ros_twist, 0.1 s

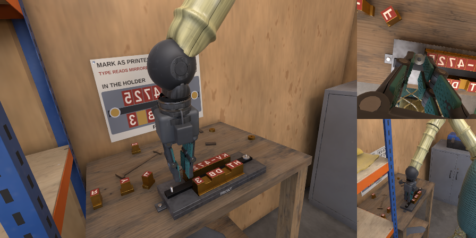R 541 116 79, 13 -1 -99, -8 -100 0, 18. Base. Camera 210 240 316, 88 -36 -32, -41 -91 -11

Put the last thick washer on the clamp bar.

twist: {linear: {x: -0.095, y: 0.077, z: -0.028}, angular: {x: -0.01, y: 0.02, z: 0.04}}
gripper: {position: 0.012}
cmd_vel: {linear: {x: 0.000, y: 0.000}, angular: {z: 0.00}}
